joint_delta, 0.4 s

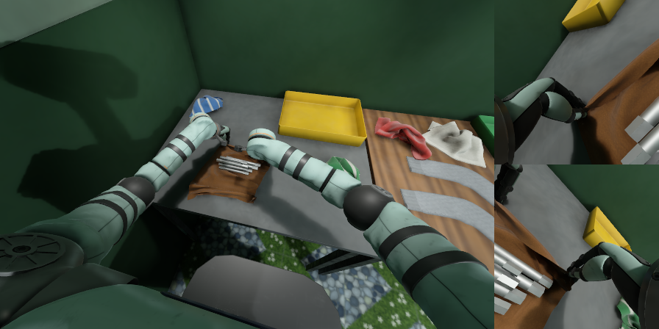R joints 65 3 -61 61 45 -95 108, 555 69 828, 0 0 -100, 98 -18 0, 0, tips 13 41 104, 19 45 106, 4 36 104. L joints 39 30 -20 69 51 -66 27, 617 258 793, 0 0 -100, -98 18 0, 0, tips 13 -32 105, 18 -43 106, 3 -38 105. Torso joints 264. Base. Head 14 49. Camera 121 21 1381, 56 16 -81, 25 -97 -3

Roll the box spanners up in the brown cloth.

R500500500501500499500500t504531481i496475486m501491493 L489504501517499496506500t505464479i497524486m502512493 B500500500 E499500
